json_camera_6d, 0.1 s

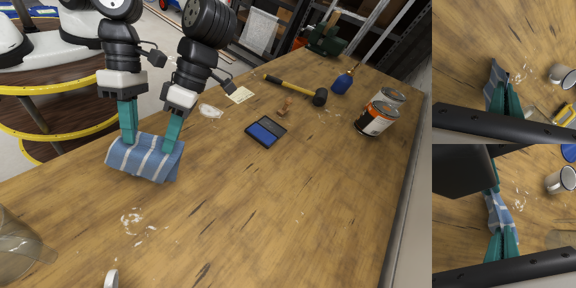R -195 -16 444, -9 91 40, -12 39 -91, 4. L -108 6 446, -37 84 40, -6 40 -91, 4. Camera 494, 17 -64 -75
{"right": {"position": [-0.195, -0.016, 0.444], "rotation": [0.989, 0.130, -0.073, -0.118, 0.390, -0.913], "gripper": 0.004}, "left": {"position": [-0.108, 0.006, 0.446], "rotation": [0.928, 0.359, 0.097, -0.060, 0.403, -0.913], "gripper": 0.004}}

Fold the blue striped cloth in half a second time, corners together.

{"right": {"position": [-0.195, -0.016, 0.440], "rotation": [0.990, 0.125, -0.068, -0.109, 0.358, -0.927], "gripper": 0.000}, "left": {"position": [-0.108, 0.006, 0.441], "rotation": [0.929, 0.357, 0.097, -0.045, 0.369, -0.928], "gripper": 0.000}}
